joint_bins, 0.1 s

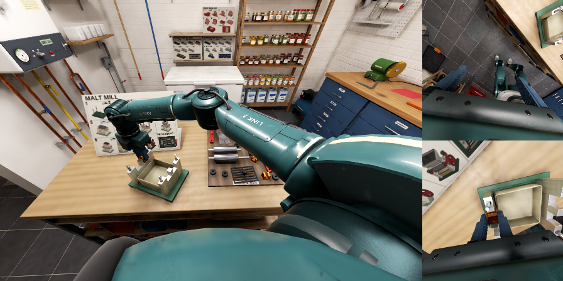R joints 87 -1 -102 47 -84 79 98, 574 -5 114, 0 0 -100, -78 -63 0, 23. L joints 127 70 -91 127 121 -108 62, 298 271 368, 0 0 -100, 0 -100 0, 110. Torso joints 482. Base. Head -32 43. Camera 100 -44 555, 62 -39 -68, -53 -85 0

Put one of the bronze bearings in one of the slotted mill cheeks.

127 128 128 127 128 127 128 0 128 128 128 128 128 128 128 255 128 128 128 128 128 128
